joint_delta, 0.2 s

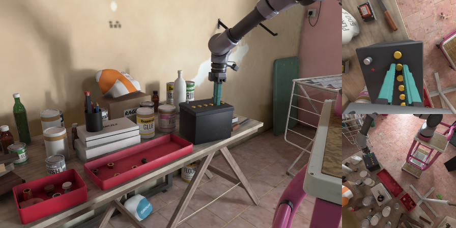R joints 62 73 39 71 147 -61 137, 747 -566 165, 0 0 -100, -72 70 0, 16. Camera 325 487 502, 50 -80 -34, -84 -54 0

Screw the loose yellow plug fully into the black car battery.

R500500501500501500499495
